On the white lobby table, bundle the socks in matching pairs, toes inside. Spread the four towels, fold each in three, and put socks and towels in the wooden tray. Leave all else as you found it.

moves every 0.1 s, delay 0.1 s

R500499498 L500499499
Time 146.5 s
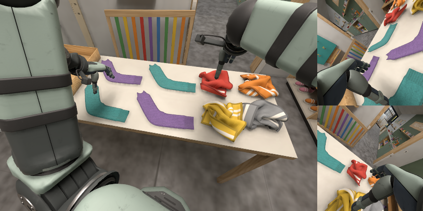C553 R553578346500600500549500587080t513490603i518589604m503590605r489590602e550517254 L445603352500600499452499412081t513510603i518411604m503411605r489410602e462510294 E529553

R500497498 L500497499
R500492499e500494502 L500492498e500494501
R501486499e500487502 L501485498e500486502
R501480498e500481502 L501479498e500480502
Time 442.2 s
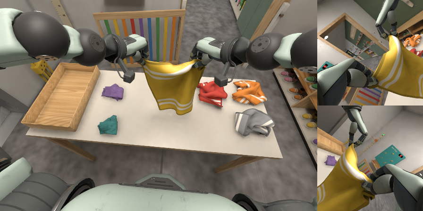C558 R529580337481594529447466577000t518534604i516550607m503544605r489539602e601524257 L488580340520594528446534423000t513468606i517455606m502459607r489462602e401532282 E505558

hold
hold
hold
hold
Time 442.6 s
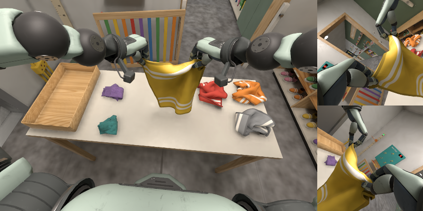C558 R529580337481594529447466577000t518534604i516550607m503544605r489539602e601524257 L488580340520594528446534423000t513468606i517455606m502459607r489462602e401532282 E505558

hold
hold
hold
hold
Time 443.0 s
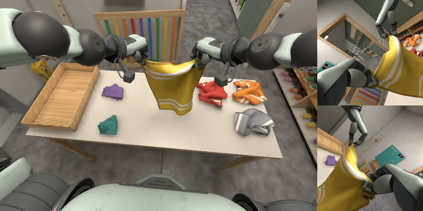C558 R529580337481594529447466577000t518534604i516550607m503544605r489539602e601524257 L488580340520594528446534423000t513468606i517455606m502459607r489462602e401532282 E505558

hold
hold
hold
hold
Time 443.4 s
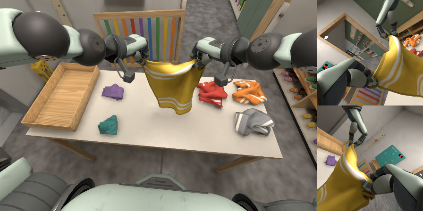C558 R529580337481594529447466577000t518534604i516550607m503544605r489539602e601524257 L488580340520594528446534423000t513468606i517455606m502459607r489462602e401532282 E505558

hold
hold
hold
hold
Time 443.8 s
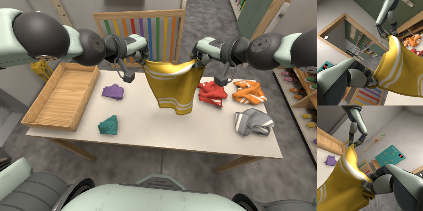C558 R529580337481594529447466577000t518534604i516550607m503544605r489539602e601524257 L488580340520594528446534423000t513468606i517455606m502459607r489462602e401532282 E505558

hold
hold
hold
hold
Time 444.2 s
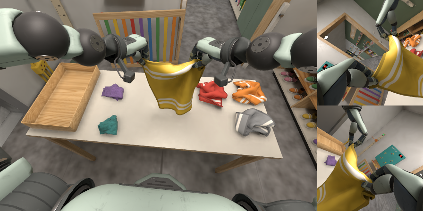C558 R529580337481594529447466577000t518534604i516550607m503544605r489539602e601524257 L488580340520594528446534423000t513468606i517455606m502459607r489462602e401532282 E505558

hold
hold
hold
hold
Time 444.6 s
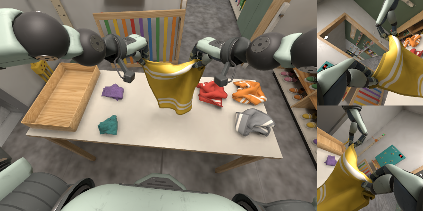C558 R529580337481594529447466577000t518534604i516550607m503544605r489539602e601524257 L488580340520594528446534423000t513468606i517455606m502459607r489462602e401532282 E505558

hold
hold
hold
hold
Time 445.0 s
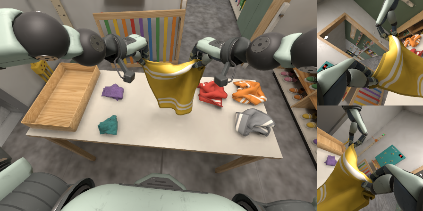C558 R529580337481594529447466577000t518534604i516550607m503544605r489539602e601524257 L488580340520594528446534423000t513468606i517455606m502459607r489462602e401532282 E505558

R499502499495502505500 L500498499
R498506500490503509500 L500497499
R497508500488504511500 L500496499
R497508500487504511500 L500496499
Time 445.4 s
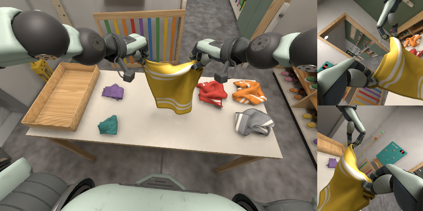C558 R528582338474594521452469582000t517534605i516550607m503544605r489539602e601525258 L488580340520594528446534423000t513468606i517455606m502459607r489462602e402531282 E505558

R497507500487504511500 L500496499
R497508499488503511500 L500496498
R497508499488503511500 L500496498
R497508500488504511500 L500496499
